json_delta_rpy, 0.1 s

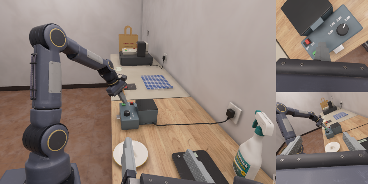R 372 -72 353, 2 100 -9, 95 -5 -30, 110. L 358 533 118, 44 -6 -90, -65 -70 -28, 0. Camera 295 -269 572, 15 88 -44, 99 -16 3

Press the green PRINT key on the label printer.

{"left": {"position": {"x": -0.8, "y": 7.2, "z": -2.0}, "rotation": {"roll": -4.5, "pitch": -2.4, "yaw": 7.2}}}
